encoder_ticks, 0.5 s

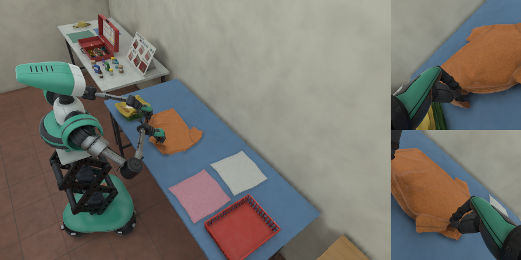R joints 44 45 -64 112 19 -70 65, 495 -128 85, 7 1 -100, 100 -1 7, 0, tips 14 40 125, 22 48 125, 7 52 126, -13 47 121, -27 49 109. L joints 44 35 -57 105 23 -74 51, 517 90 104, 3 1 -100, -99 10 -2, 0, tips 14 -42 125, 21 -52 126, 5 -51 126, -13 -47 122, -28 -48 109. Torso joints 307. Base. Camera -50 -1226 1395, 44 56 -70, 83 -56 7
2550,2563,1320,3319,2263,1248,2788,0,14,40,125,22,48,125,7,52,126,-13,47,121,-27,49,109,2549,2450,1400,3247,2305,1208,2632,0,14,-42,125,21,-52,126,5,-51,126,-13,-47,122,-28,-48,109,307,0,0,2048

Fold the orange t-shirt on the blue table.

2563,2582,1326,3327,2302,1266,2742,0,21,82,101,18,27,113,5,39,119,-13,47,121,-27,49,109,2555,2408,1383,3166,2297,1266,2601,0,20,-83,101,18,-28,114,5,-39,120,-13,-47,122,-28,-48,109,307,0,0,2048
